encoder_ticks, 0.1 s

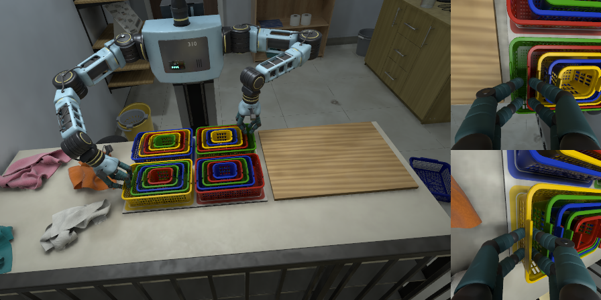R joints 75 51 -84 74 106 -72 -72, 547 -240 62, 0 42 -91, -2 91 42, 0, tips 19 -6 130, 19 10 131, -19 9 131, -19 -7 130. L joints 91 73 -97 132 -92 82 -31, 358 229 112, 0 -7 -100, 0 -100 7, 7, tips 19 12 131, 19 -12 131, -19 -12 131, -19 11 131. Torso joints 671. Base. Camera 1191 114 806, -72 2 -70, 7 100 -5
2900,2623,1089,2894,3258,1224,1224,0,19,-6,130,19,10,131,-19,9,131,-19,-7,130,3088,2881,943,3554,1005,2979,1693,7,19,12,131,19,-12,131,-19,-12,131,-19,11,131,671,0,0,2048

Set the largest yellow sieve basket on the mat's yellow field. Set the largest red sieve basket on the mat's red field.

2899,2622,1088,2895,3257,1224,1225,10,19,-14,131,19,17,131,-19,15,131,-19,-14,130,3088,2881,944,3553,1006,2979,1693,7,19,12,131,19,-12,131,-19,-12,131,-19,11,131,671,0,0,2048
